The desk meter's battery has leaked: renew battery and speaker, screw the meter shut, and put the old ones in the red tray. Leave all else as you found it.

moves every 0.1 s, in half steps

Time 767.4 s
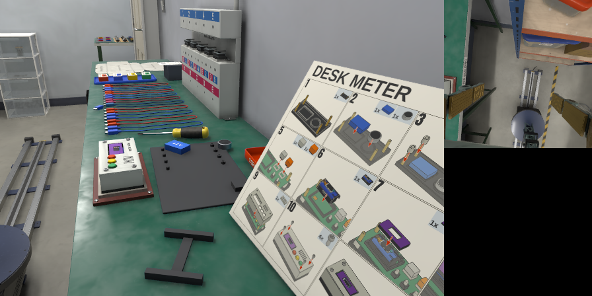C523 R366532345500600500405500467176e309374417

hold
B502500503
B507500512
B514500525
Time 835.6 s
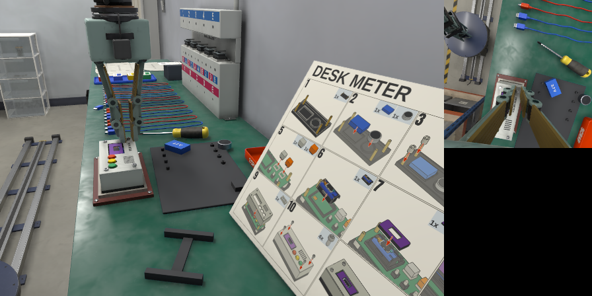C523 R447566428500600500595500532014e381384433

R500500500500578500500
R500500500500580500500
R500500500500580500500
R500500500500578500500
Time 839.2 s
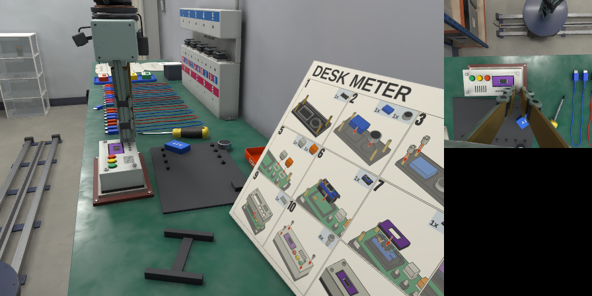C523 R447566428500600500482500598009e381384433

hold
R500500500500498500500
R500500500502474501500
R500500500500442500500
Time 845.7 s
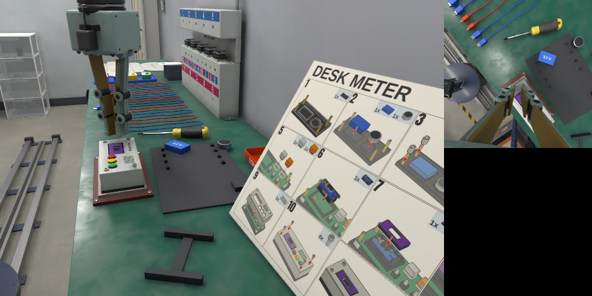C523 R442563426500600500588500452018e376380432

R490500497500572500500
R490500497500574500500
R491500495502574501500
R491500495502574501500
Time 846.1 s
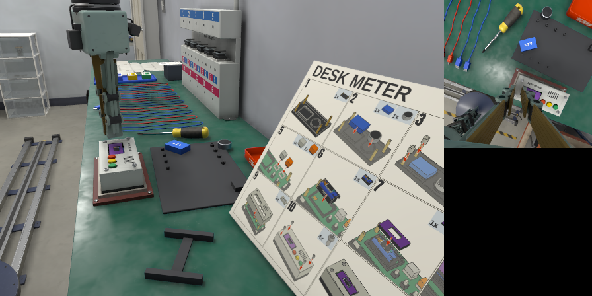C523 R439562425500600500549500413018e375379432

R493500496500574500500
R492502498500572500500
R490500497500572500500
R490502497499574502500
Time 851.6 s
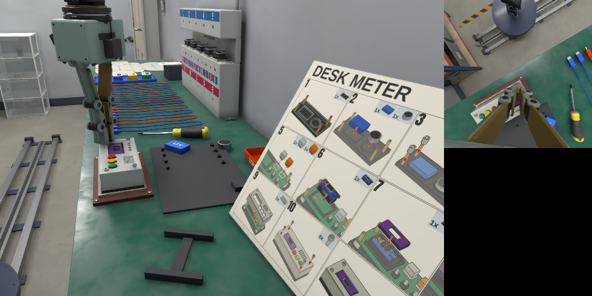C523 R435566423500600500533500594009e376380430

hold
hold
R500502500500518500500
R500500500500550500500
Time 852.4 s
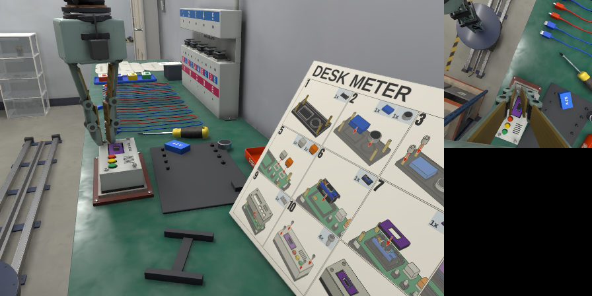C523 R435566423500600500587500549015e375380430

R500500500500580500500
R500500500500580500500
R500500500500580500500
R500500500500580500500
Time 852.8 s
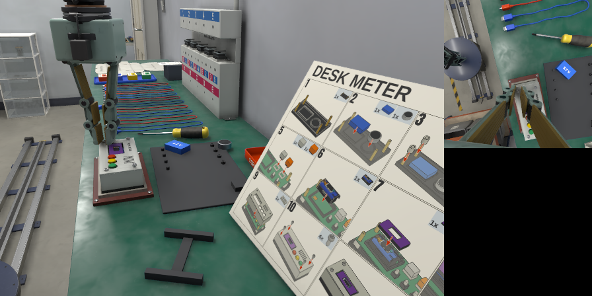C523 R435566423500600500599500490015e375380430

R500500500500580500500
R500500500500580500500
R500500500500580500500
R500502500500580500500
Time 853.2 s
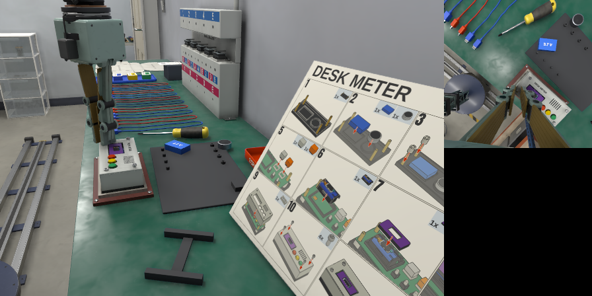C523 R435566423500600500575500434015e375380430

R500502500500580500500
R499502502500580500500
R499502502500580500500
R500502500500580500500
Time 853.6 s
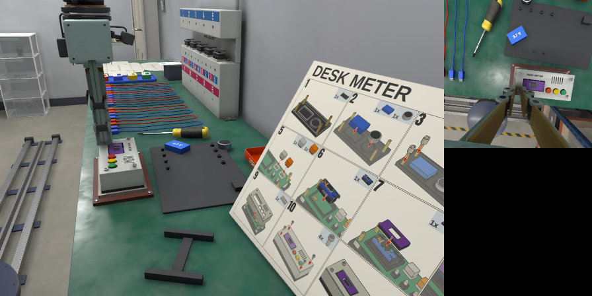C523 R435566424500600500523500403015e375380430

R500502500500580500500
R500502500502580501500
R500502500502582501500
R501502498500582500500
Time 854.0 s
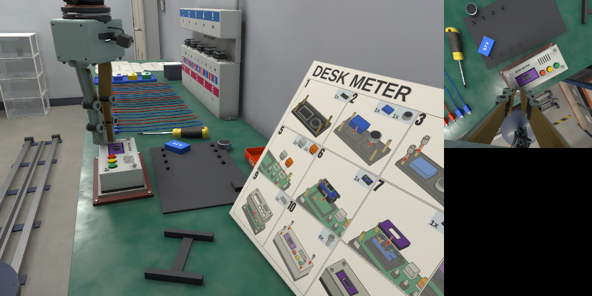C523 R435566423500600500462500408015e375380430

R500502500500580500500
R499502502500580500500
R500502500500580500500
R500502500500580500500
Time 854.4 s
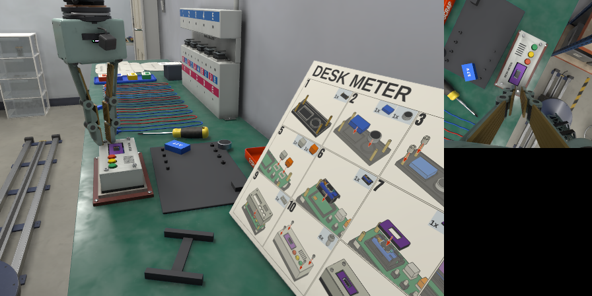C523 R435566424500600500415500447015e375380431

R500502500502580501500
R500502500502580501500
R501502498500580500500
R501502498500580500500
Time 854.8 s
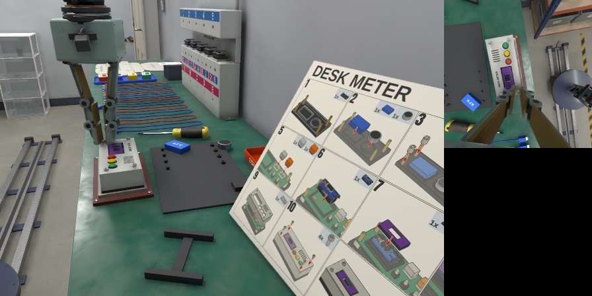C523 R435566423500600500400500506015e375380430

R500502500500580500500
R500502500500580500500
R497502501499580502500
R500502500500582500500
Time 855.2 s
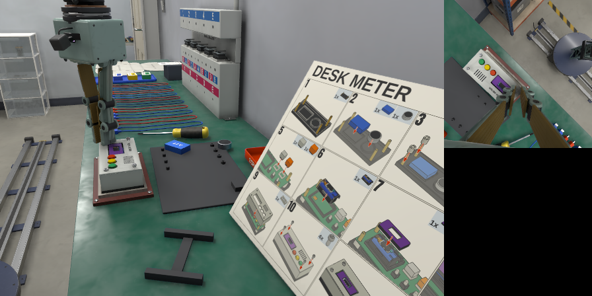C523 R435566424500600500422500562015e375380430

R500502500500582500500
R500502500500580500500
R502502501500580500500
R499502502500580500500
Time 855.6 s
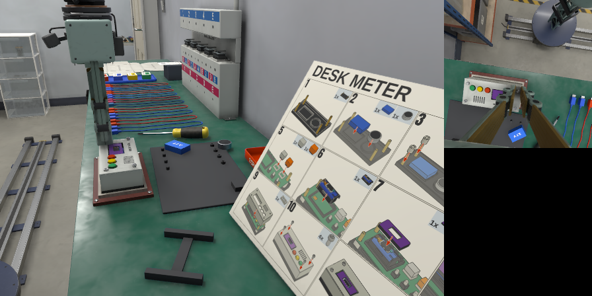C523 R435566423500600500473500596015e375380430

R498502499500556500500
R498502499500522500500
R500502500
R500502500500498500492
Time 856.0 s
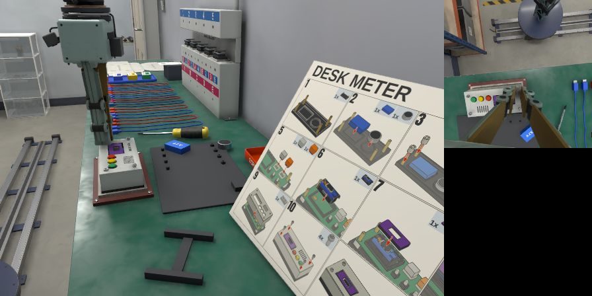C523 R435566424500600500491500600015e375380430

hold
hold
hold
hold
R502502501500476500500
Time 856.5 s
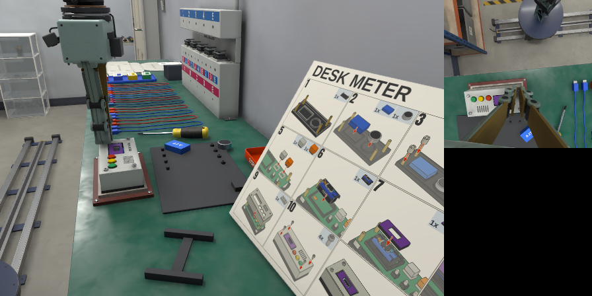C523 R435566423500600500490500600008e375380430

R502502501500442500500
R500502500500422500500
R500502500500418500500
R500502500500418500500
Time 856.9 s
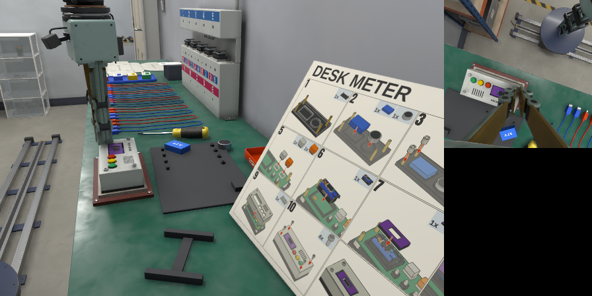C523 R435566423500600500443500582008e375380430

R500502500500418500500
R500502500500416500500
R500502500500416500500
R500502500499418502500
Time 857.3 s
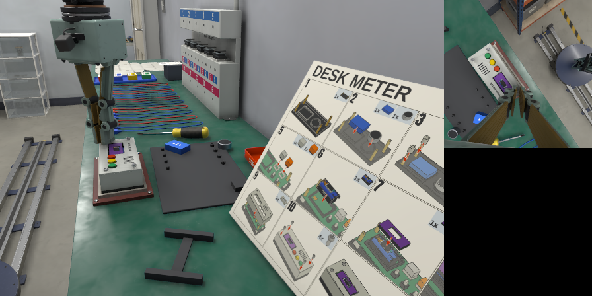C523 R435566423500600500406500533008e375380430

R499502502499418502500
R499502502500418500500
R499502502500418500500
R500502500500418500500
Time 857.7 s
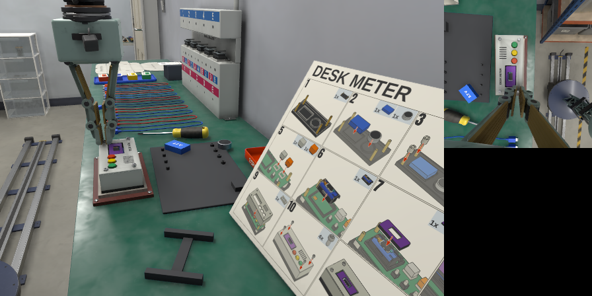C523 R435566423500600500404500472008e375380430

R500502500500418500500
R500502500500418500500
R499502502500420500500
R499502502500420500500
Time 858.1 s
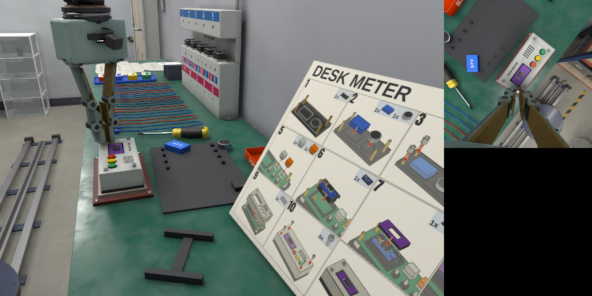C523 R435566423500600500438500422008e375380430

R498502499499418502500
R498502499499418502500
R500502500500418500500
R500502500500418500500
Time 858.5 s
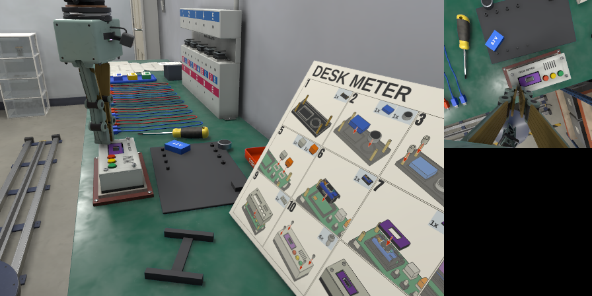C523 R435566423500600500495500400008e375380430

R500502500500418500500
R500502500500418500500
R500502500500418500500
R500502500500420500500
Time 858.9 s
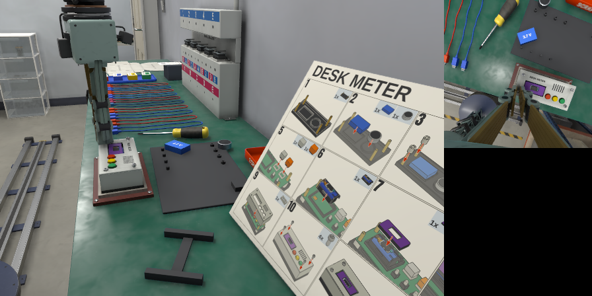C523 R435566424500600500555500416008e375380430

R500502500500420500500
R500502500498418499500
R500502500498418499500
R501502498500418500500
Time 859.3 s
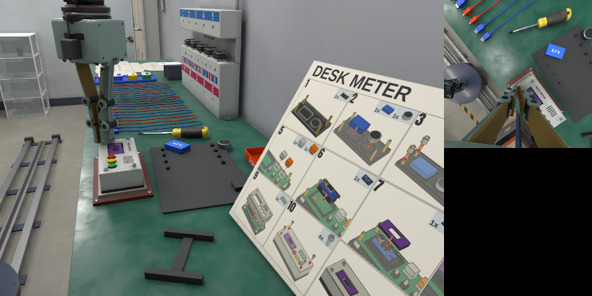C523 R435566424500600500593500463008e375380431

R501502498500420500500
R500502500500420500500
R500502500500418500500
R500502500500418500500
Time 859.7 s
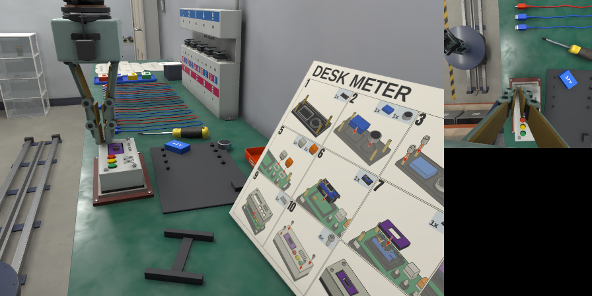C523 R435566424500600500597500525008e375380430

R500502500500420500500
R500502500500420500500
R500502500500420500500
R500502500500420500500
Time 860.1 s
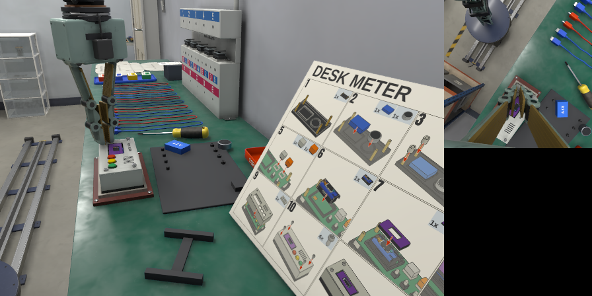C523 R435566423500600500565500576008e375380430

R502502501500422500500
R502502501500450500500
hold
R500502500500498500500
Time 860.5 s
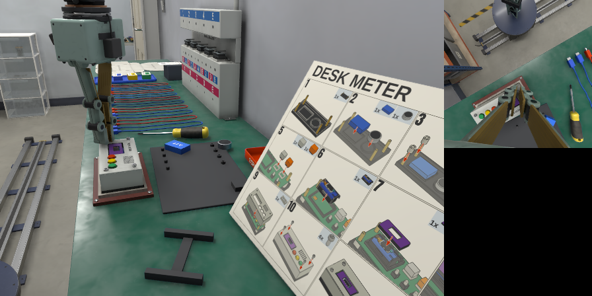C523 R435566423500600500532500595008e375380430

hold
R500502500500500500507
hold
hold
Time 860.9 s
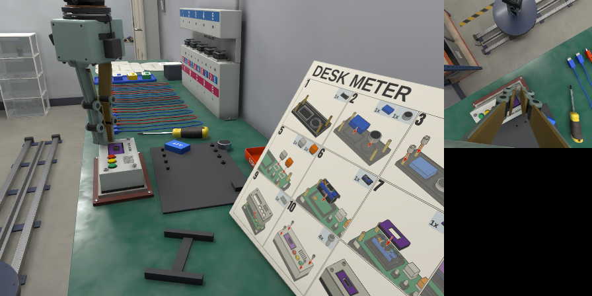C523 R435566423500600500531500595015e375380430

hold
R502500501500506500500
R502500501500532500500
R500500500500564500500
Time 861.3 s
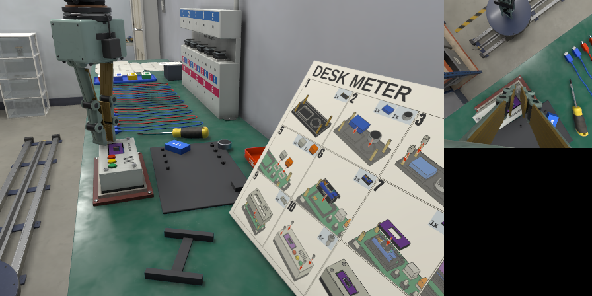C523 R435566424500600500547500588015e375380430

R500500500500578500500
R500500500500580500500
R500500500500580500500
R500500500500580500500
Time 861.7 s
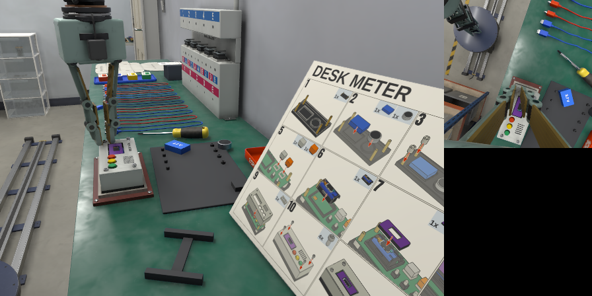C523 R435566424500600500590500544015e375380430

R500500500498580499500
R500500500500580500500
R500500500500580500500
R501502498500580500500
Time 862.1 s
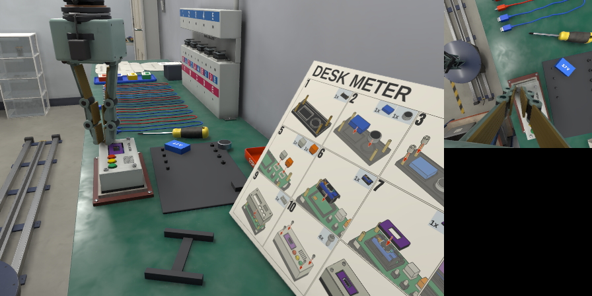C523 R435566423500600500599500484015e375380430

R500500500500580500500
R500500500500580500500
R499500502500580500500
R500500500500580500500
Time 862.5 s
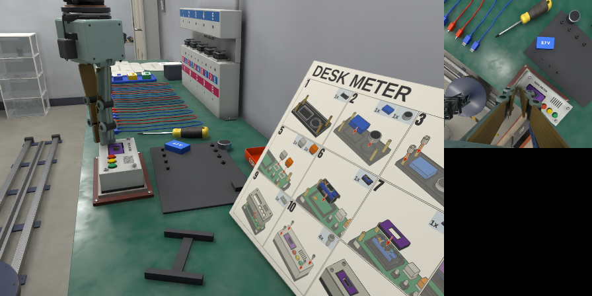C523 R435566424500600500571500430015e375380430

R500500500500580500500
R500500500500580500500
R500500500500580500500
R500500500500580500500
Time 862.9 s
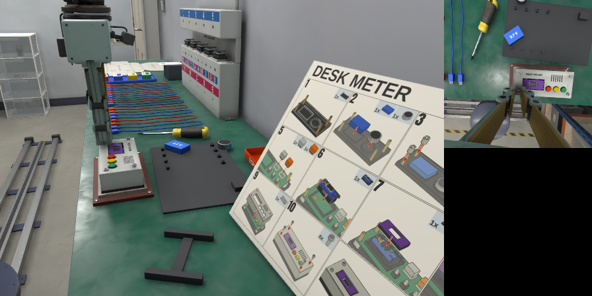C523 R435566423500600500517500401015e375380430

R500500500500580500500
R500500500500580500500
R500500500500580500500
R500502500500580500500
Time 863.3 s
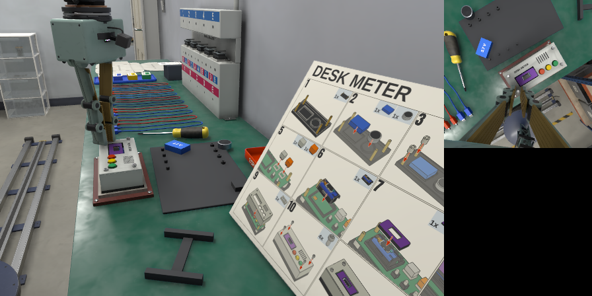C523 R435566424500600500457500410015e375380431

R500500500500580500500
R500500500500580500500
R500502500500578500500
R500502500500578500500
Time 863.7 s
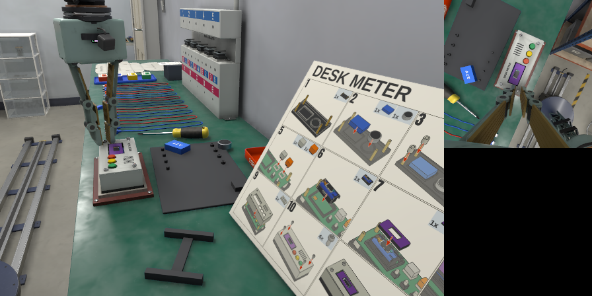C523 R435566424500600500413500451015e375380431

R500500500500580500500
R501502498501582498500
R500502500501580498500
R500500500500580500500
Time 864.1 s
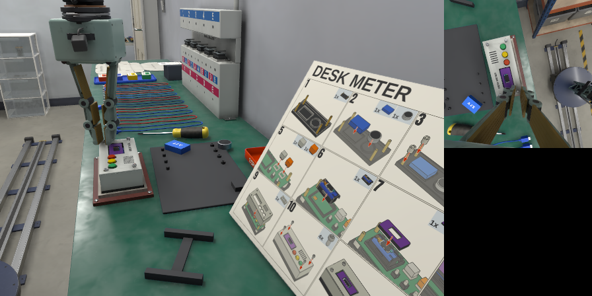C523 R435566423500600500401500511015e375380430

R502502501500580500500
R500502500500580500500
R500502500500580500500
R499502502500580500500
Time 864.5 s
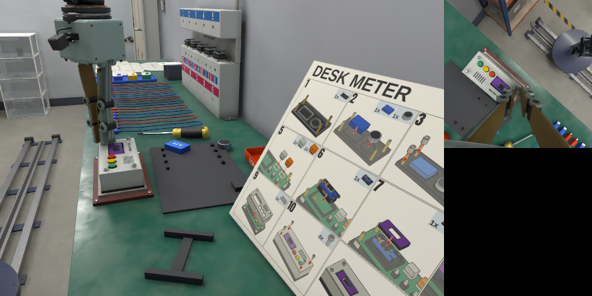C523 R435566423500600500425500566015e375380430

R500502500500580500500
R500502500500580500500
R500502500500580500500
R499502502500572500500
